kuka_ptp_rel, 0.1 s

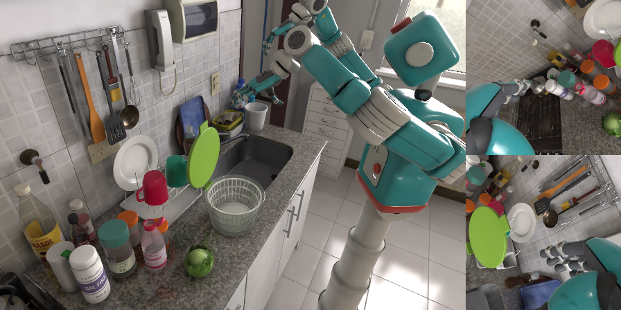R joints 140 56 -91 82 -84 99 -152, 328 -243 600, 2 3 -100, 100 -2 2, 60, tips 10 -4 82, 14 65 83, 3 66 83, -8 66 80, -19 67 69. L joints 119 12 -82 63 -100 90 -127, 416 14 542, 1 -4 -100, -100 -2 -1, 63, tips 10 24 71, 13 -86 73, 2 -87 72, -8 -87 69, -20 -82 55. Torso joints 632. Camera 502 626 818, -5 -83 -56, -100 4 3

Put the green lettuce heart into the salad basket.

R: PTP_REL {A1 -1.32, A2 -1.47, A3 0.19, A4 -3.59, A5 -0.71, A6 -2.51, A7 0.18}
R: GRIP(53.7)
R: SET_index({index_x -0.1, index_y -1.2, index_z 0.0})
R: SET_ring({ring_x 0.0, ring_y -1.0, ring_z 0.0})
R: SET_little({little_x 0.0, little_y -2.0, little_z 1.2})
L: PTP_REL {A1 -2.77, A2 2.09, A3 -0.48, A4 1.49, A5 -1.83, A6 -3.77, A7 2.97}
